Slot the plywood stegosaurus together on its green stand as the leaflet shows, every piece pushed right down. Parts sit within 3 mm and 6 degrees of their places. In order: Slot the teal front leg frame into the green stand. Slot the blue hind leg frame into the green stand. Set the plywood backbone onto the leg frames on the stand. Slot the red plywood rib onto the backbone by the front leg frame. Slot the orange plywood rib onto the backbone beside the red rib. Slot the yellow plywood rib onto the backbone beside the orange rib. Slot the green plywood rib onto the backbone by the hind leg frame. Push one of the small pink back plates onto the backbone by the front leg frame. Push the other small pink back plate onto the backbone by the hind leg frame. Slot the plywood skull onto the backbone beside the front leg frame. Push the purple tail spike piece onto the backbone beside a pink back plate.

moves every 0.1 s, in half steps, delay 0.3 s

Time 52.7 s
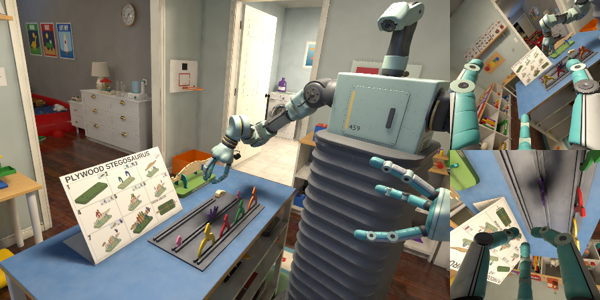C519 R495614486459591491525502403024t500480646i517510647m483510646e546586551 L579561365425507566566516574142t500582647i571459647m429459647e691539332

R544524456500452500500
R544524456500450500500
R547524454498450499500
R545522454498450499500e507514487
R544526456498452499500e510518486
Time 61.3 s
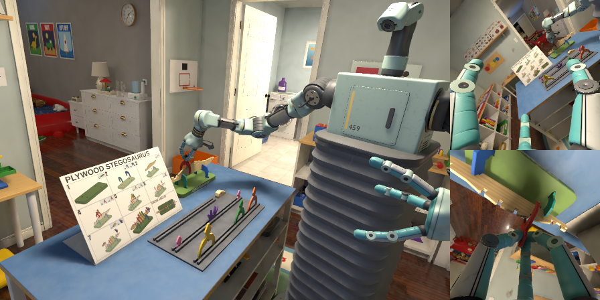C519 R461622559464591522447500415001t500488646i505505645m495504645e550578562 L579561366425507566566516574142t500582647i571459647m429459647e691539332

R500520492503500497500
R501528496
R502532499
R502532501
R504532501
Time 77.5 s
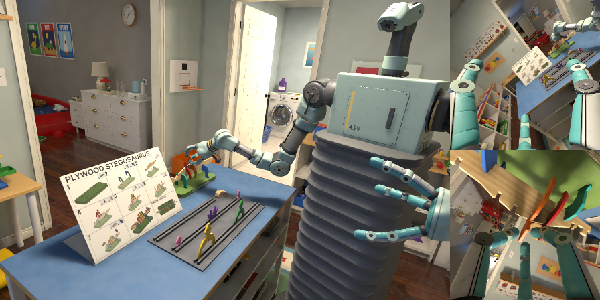C519 R467622564432559544446501416024t500480647i517510647m483510646e572611528 L579561366425507566566516574142t500582647i571459647m429459647e691539332

R537506381499452502500e560506507
R535510381498452501500
R535512379498452499500
R535512381498452499500
R535512381500452500500
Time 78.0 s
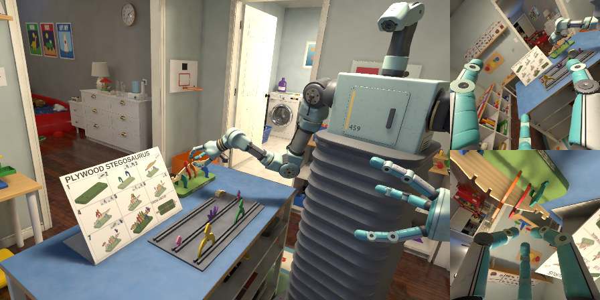C519 R474618542423559524470501404024t500480647i517510647m483510646e582613529 L579561365425507566566516574142t500582647i571459647m429459647e691539332

R535512381499452502500e530492518
R535512381499452502500e523492516
R533510380498452501500e512492516
R533510380498452499500e503492519
R533510380498452499500e493494519
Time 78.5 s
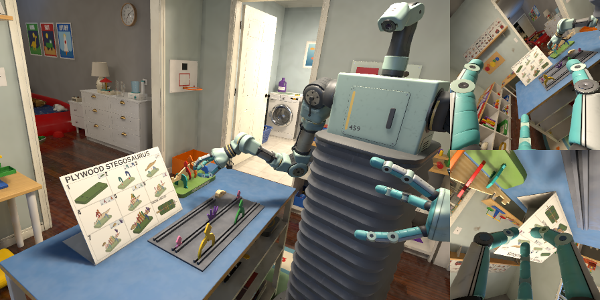C519 R480620519419559501500501400024t500480647i517510647m483510646e592612532 L579561365425507566566516574142t500582647i571459647m429459647e691539332

R533512380498452499500e485494519
R532512382499452502500e479494517
R532510382499452502500e470494513
R532510382499452502500e463494509
R533510380498452499500e453496504
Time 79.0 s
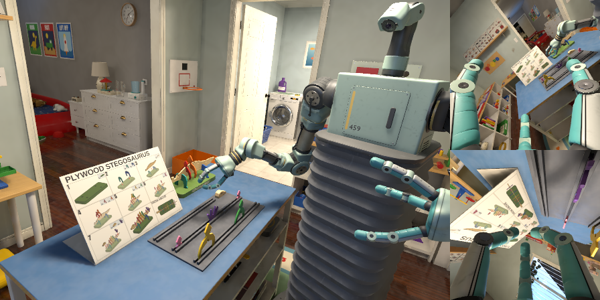C519 R487622490424558471536500407024t500480647i517510647m483510646e593611534 L579561365425507566566516574142t500582647i571459647m429459647e691539332

R531510380498450499500e446496501
R531510380498450499500e439498495
R530510386498452499500
R528510392500456500500
R526508408500464500500
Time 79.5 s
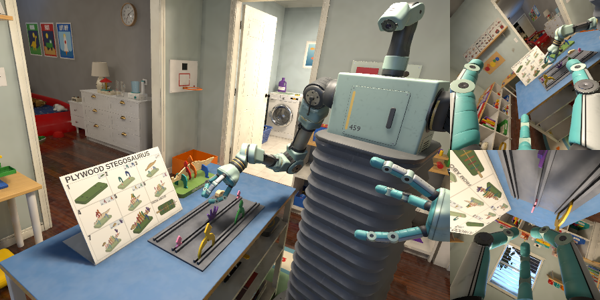C519 R494623465438558447565500424024t500480647i517510647m483510646e586610536 L579561365425507566566516574142t500582647i571459647m429459647e691539332

R520506429499472502500
R514504454498480499500
R508504475498488499500
hold
hold
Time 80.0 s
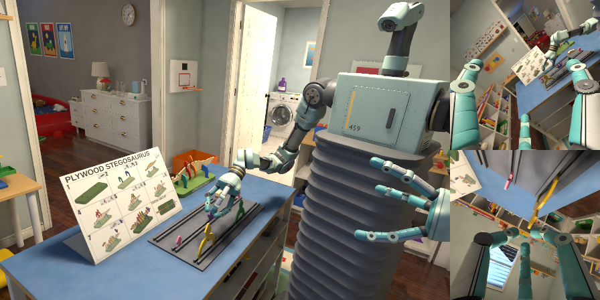C519 R499625445453558433582500443024t500480647i517510647m483510646e575610533 L579561365425507566566516574142t500582647i571459647m429459647e691539332

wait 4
R499502502
hold
hold
R495514495e500506484
R491528485
R487546478
R487556478
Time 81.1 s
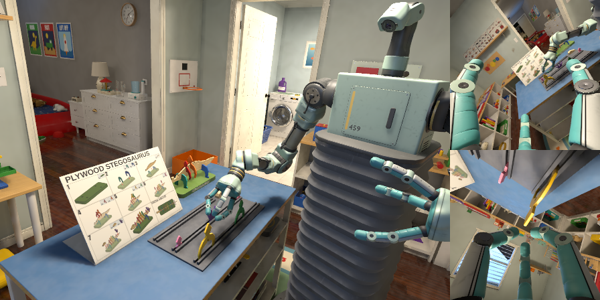C519 R500625442457557430585500447024t500480647i517510647m483510646e572609533 L579561365425507566566516574142t500582647i571459647m429459647e691539332

R488556482
R488548489
R491530494
hold
hold
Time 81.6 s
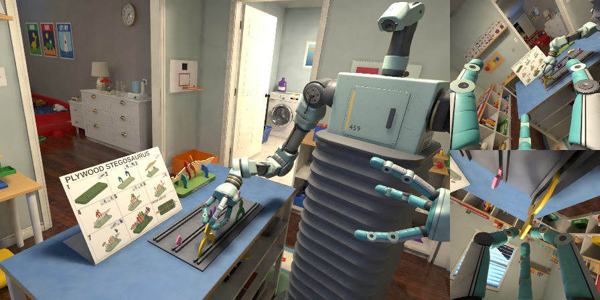C519 R498633438457557430585500447024t500480647i517510647m483510646e573611528 L579561365425507566566516574142t500582647i571459647m429459647e691539332

hold
Rt500504500i497498500m503498500
Rt500505500i496497500m504497500
Rt500505500i496497500
Rt500505500i495497500m504497500
R501502502t500505500i495498500m504498500
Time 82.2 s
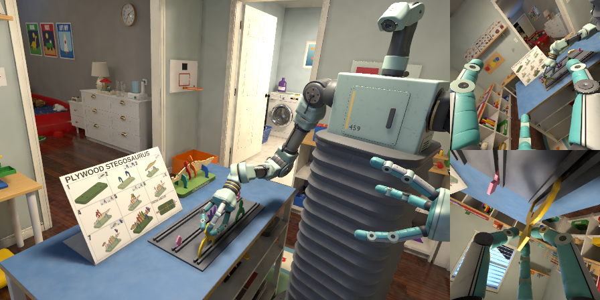C519 R497637437457557430585500447022t500481647i516510647m483510646e572611527 L579561365425507566566516574142t500582647i571459647m429459647e691539332

Rt500505500i495497500m504498500
Rt500500499i495497500m501500500
Rt500501499i498498499m501499499
Rt500511495i489492492m511493493
Rt500520490i479487484m521487485
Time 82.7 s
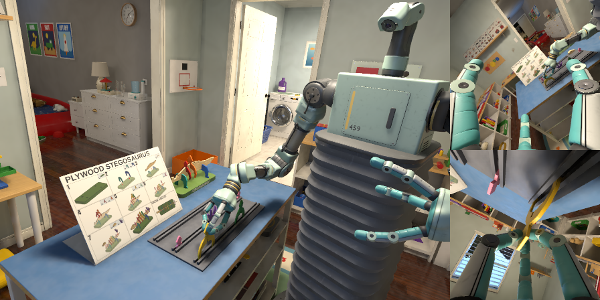C519 R497637437457557430585500447009t500488647i510507647m489507647e572611527 L579561365425507566566516574142t500582647i571459647m429459647e691539332

R499498502t500525485i474483477m526484479
R499480502i476483479m522484481e496502493
R500458506500502500500m522484482
R497438526500508500500i477483480m523485481
R493432552500516500500i476484479
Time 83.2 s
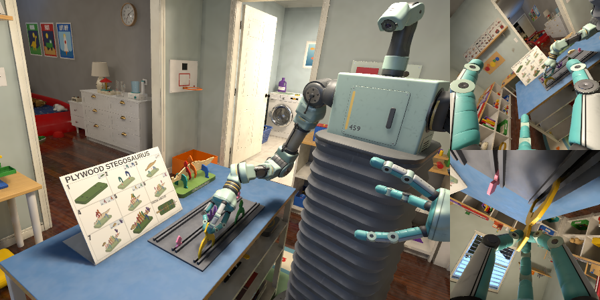C519 R497637437457557430585500447001t500489646i505506645m494506644e572611527 L579561365425507566566516574142t500582647i571459647m429459647e691539332

R486438585500528500500e519494530
R480450609500536500500e537496532
R478460626500542500500t500522486e545496532
R476462632500544500500e545494532
R476464632500544500500e542494529
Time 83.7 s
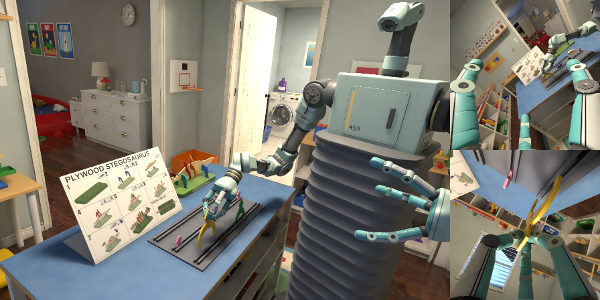C519 R495626443452557434581500441001t500490646i505506645m495506644e573611530 L579561365425507566566516574142t500582647i571459647m429459647e691539332

R477464630500544500500e535494524
R477464630500544500500e530494520
R477464630499544502500e524494519
R476464632501544502500e519494515
R476464632502546501500e511494513
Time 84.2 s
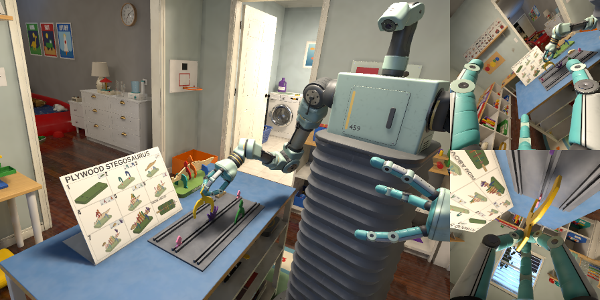C519 R490617470435558451560500420001t500490646i505506645m495506644e582609537 L579561365425507566566516574142t500582647i571459647m429459647e691539332

R476464632500546500500e501494511
R475464630500546500500e495494511
R475464630500544500500e489494512
R475462630500544500500e481494511
R475462630500544500500e475492510
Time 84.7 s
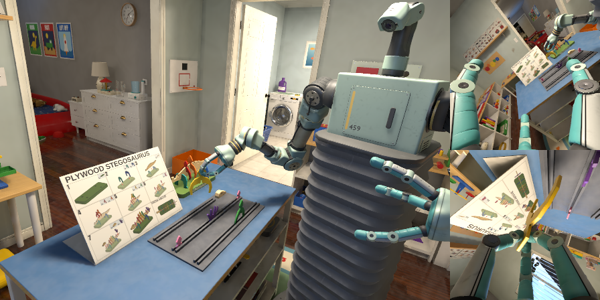C519 R485609497423558474532500405001t500490646i505506645m495506644e587608541 L579561365425507566566516574142t500582647i571459647m429459647e691539332

R474464632500544500500e468492510
R474464632500544500500
R474464632500546500500
R475464630500546500500
R475464630502546501500
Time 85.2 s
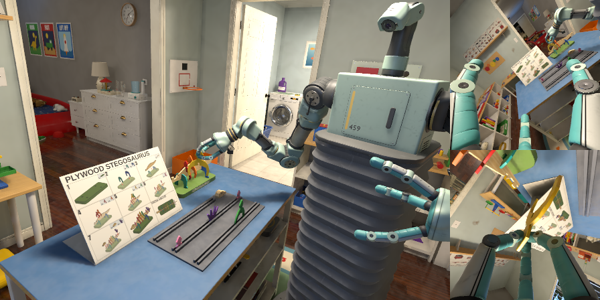C519 R480602521418558496505500400001t500490646i505506645m495506644e584606543 L579561365425507566566516574142t500582647i571459647m429459647e691539332

R475472630502544501500e447486505
R475482628502544501500
R476508618500540500500
R479534604500536500500
R486564579500528500500
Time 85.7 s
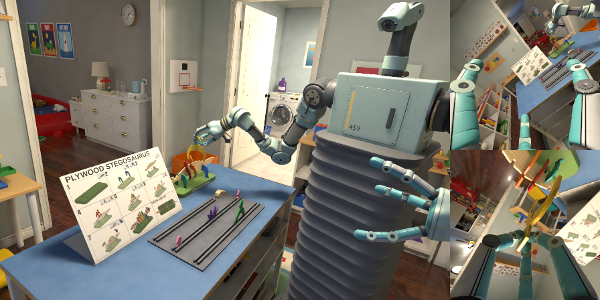C519 R475595549421558521474500404001t500490646i505506645m495506644e576603547 L579561366425507566566516574142t500582647i571459647m429459647e691539332

R492582556500520500500
R496594530
R500594515
R501584504
R502566501
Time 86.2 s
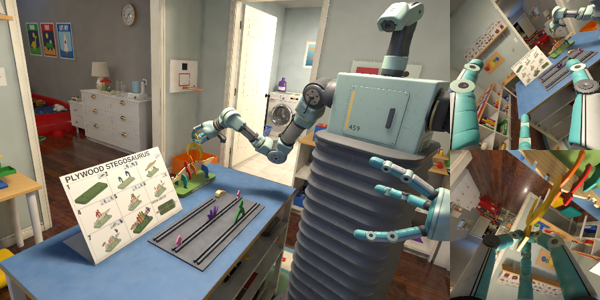C519 R470601572430558541449500414001t500490646i505506645m495506644e572603546 L579561366425507566566516574142t500582647i571459647m429459647e691539332

R502544501
R502524501
hold
hold
hold
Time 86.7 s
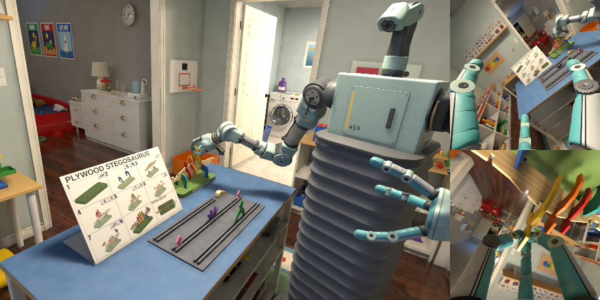C519 R470616573431558543447500415001t500490646i505506645m495506644e578605544 L579561366425507566566516574142t500582647i571459647m429459647e691539332

hold
hold
R504502501
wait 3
R498502499502504501500
R497504497502506499500
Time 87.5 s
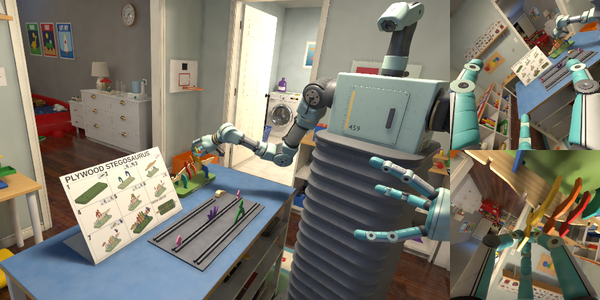C519 R470617574431558543447500415001t500490646i505506645m495506644e578605544 L579561366425507566566516574142t500582647i571459647m429459647e691539332

R497512497503508497500
R499522498
R501532498
R500536500
R501536502
R501532502
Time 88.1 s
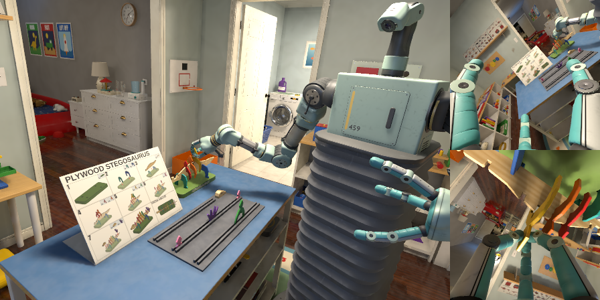C519 R470619573433558546444502417001t500490646i505506645m495506644e576606542 L579561365425507566566516574142t500582647i571459647m429459647e691539332

R502524501
hold
hold
hold
R501506502
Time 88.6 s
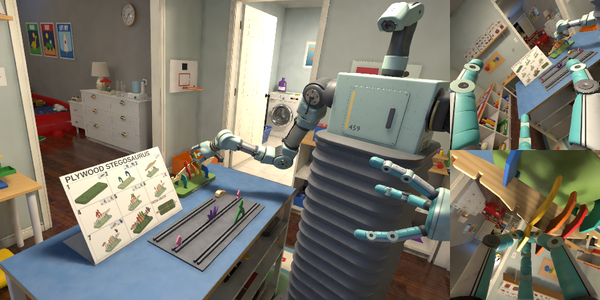C519 R470625573433558546444502417001t500490646i505506645m494506644e577607541 L579561366425507566566516574142t500582647i571459647m429459647e691539332

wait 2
R501504502t500512494i487491491m512492492
R501502502t500499500i499500500m501500500
Rt500498500i501501500m499501500
Rt500498500i502501500m498501500
Rt500498499i503501499m497501499
Rt500494499i508503500m494503500
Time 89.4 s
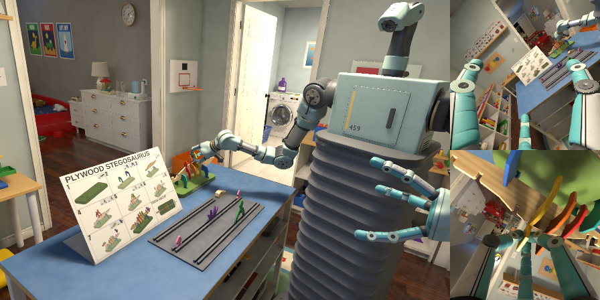C519 R470625573433558546444502417002t500489646i505506645m494506644e578607541 L579561365425507566566516574142t500582647i571459647m429459647e691539332

Rt500493500i509503501m493503501
Rt500496500m494502502
R500500500i504501501m496501502
R505490497m497500501
R512472493
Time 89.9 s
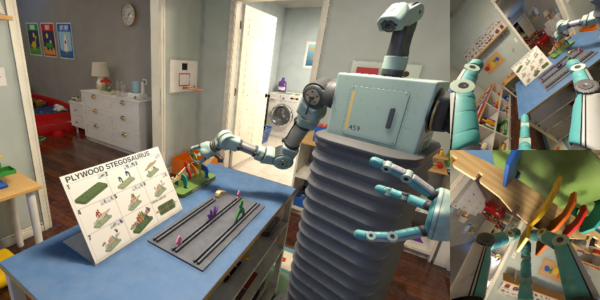C519 R470625573433558546444502417017t500481646i513509646m488509645e578607541 L579561366425507566566516574142t500582647i571459647m429459647e691539332

R526456480500494500500i501500500
R543450462500484500500t500500501
R556460444501472498500
R563480434501462498500
R564498428499456498500
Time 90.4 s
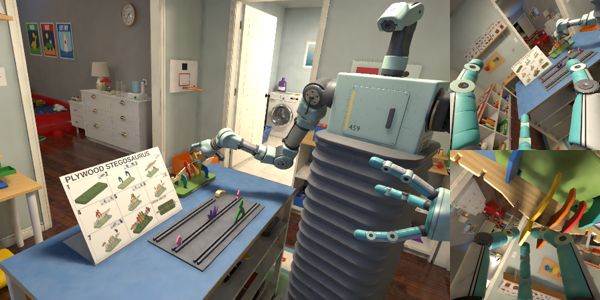C519 R471622572433558546445502417023t500480646i517510647m483510646e578607541 L579561366425507566566516574142t500582647i571459647m429459647e691539332

R563512425499452498500e589478540
R563516425499452498500e585472540
R561516425499452498500
R561516425499452498500
R561514425499452498500
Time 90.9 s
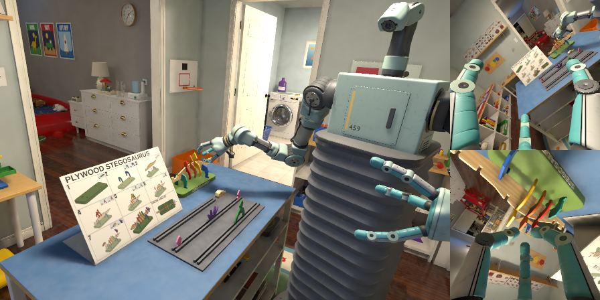C519 R481617560425559531464503407023t500480647i517510646m483510646e594605547 L579561365425507566566516574142t500582647i571459647m429459647e691539332

R563516425501452498500
R563516425501452498500
R560516427499452498500e543444548
R560516427499452498500e531442549
R558516426499452498500e522442549
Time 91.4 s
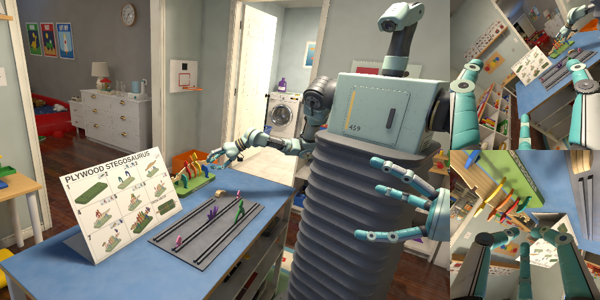C519 R495620541420561502500503400023t500480647i517510646m483510646e609597556 L579561365425507566566516574142t500582647i571459647m429459647e691539332

R561516425499452498500e512440551
R559514424499452498500e499442551
R561514425499452496500e489442551
R558516426501452498500
R558516426501452498500
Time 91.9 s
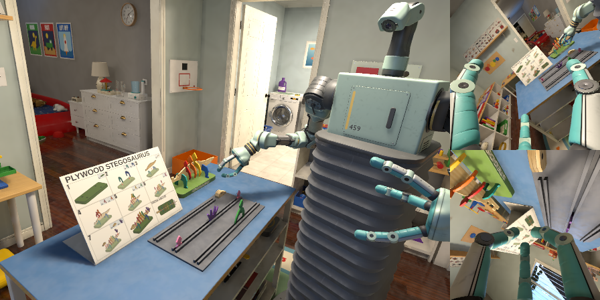C519 R506623527424562478530503405023t500480647i517510646m483510646e616586565 L579561365425507566566516574142t500582647i571459647m429459647e691539332

R558516426499452498500
R558514426499452496500
R556514428499452496500e441460538
R553514431499456498500e439470528
R546512442499462498500e445478521
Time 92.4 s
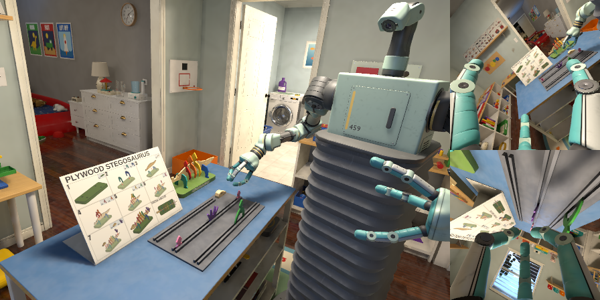C519 R518625510437563455560502420023t500480647i517510646m483510646e613575574 L579561365425507566566516574142t500582647i571459647m429459647e691539332

R536510456501470498500e450482516
R524506471501480498500e462488511
R515506483
hold
R502502499500498500500
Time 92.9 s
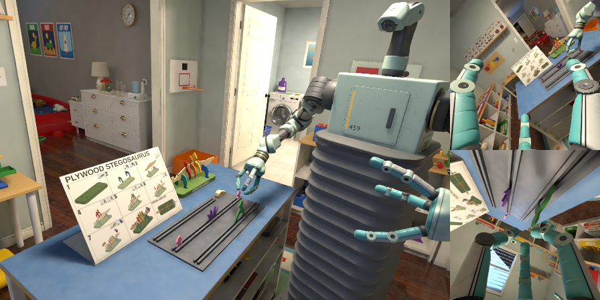C519 R530628494456564437582500443023t500480647i517510646m483510646e602570580 L579561365425507566566516574142t500582647i571459647m429459647e691539332

hold
hold
hold
R498516493498500499500
R496530484
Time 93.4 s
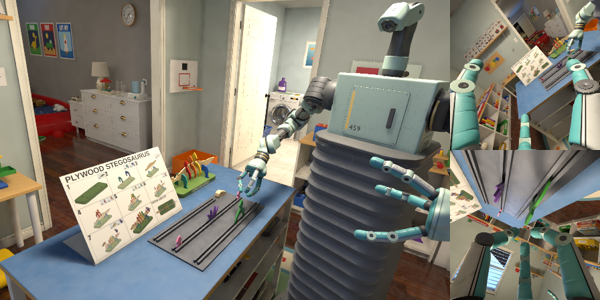C519 R531628492460565435585500447023t500480647i517510646m483510646e599569581 L579561365425507566566516574142t500582647i571459647m429459647e691539332

R491548477
R490556477
R488556482
R489548487
R493532494
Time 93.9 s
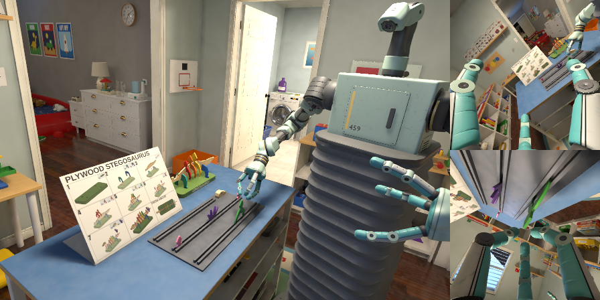C519 R531632490460564435585500447023t500480647i517510646m483510646e598572579 L579561365425507566566516574142t500582647i571459647m429459647e691539332

hold
R499506502
hold
hold
Rt500506500i496497500m504498500
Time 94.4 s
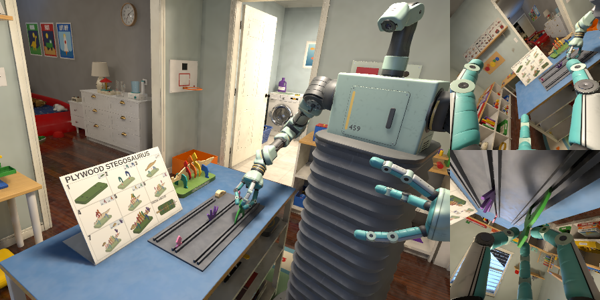C519 R529640487460564435585500447023t500480647i517510646m483510646e596578575 L579561365425507566566516574142t500582647i571459647m429459647e691539332

hold
Rt500506500i496497500m504498500
Rt500506500i496498500m504497500
Rt500506500i496498500m504497500
Rt500502499i499499500m501499500
Rt500509494i489493493m511493493
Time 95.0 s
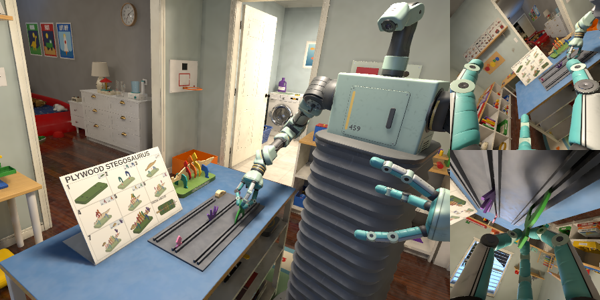C519 R528640487460564435585500447013t500487647i513507647m487508647e595578575 L579561365425507566566516574142t500582647i571459647m429459647e691539332

Rt500518489i479487485m521487485
Rt500524484i475484479m527484478
Rt500523485i481485484m520484483
R501490502t500523485i481484484
R501470502t500522486i482484484m518484484e505490505
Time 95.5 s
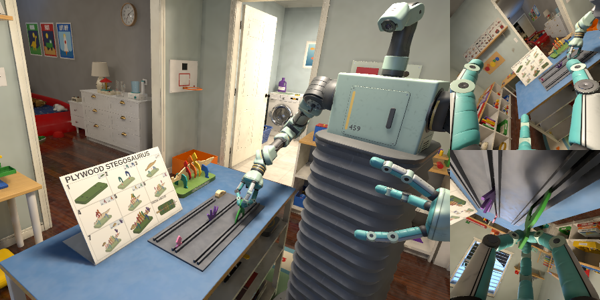C519 R528640487460564435585500447002t500490646i506506644m494506644e595578575 L579561365425507566566516574142t500582647i571459647m429459647e691539332

R499446512499504502500e517480513
R496426532499512502500e533468517
R491420560500524500500i483483485m517483485e553458520
R486420587500534500500e572454519
R481426605498544499500
R479430614500548500500e593468499
